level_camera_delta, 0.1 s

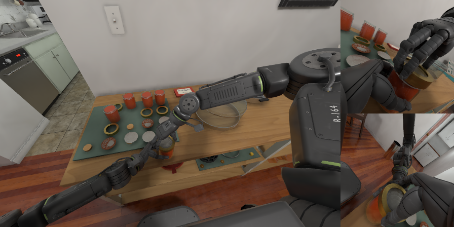R -18 420 244, -2 100 -1, -91 -2 -42, 68, tips 13 -2 105, 20 78 106, 5 79 105, -8 36 47, -18 35 43. L -20 472 247, 95 30 12, 12 0 -99, 63, tips 12 -2 105, 18 -77 105, 3 -78 105, -11 -78 103, -23 -73 92. Base. Head -11 45. Camera 1281, 0 71 71, 100 0 0

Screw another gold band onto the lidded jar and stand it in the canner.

R499500499500530502485t501532500i498481500m500481498r500500500l500500500 L501499499500488499485t503465495i499521499m500510499r500506500l500501500 B500500500
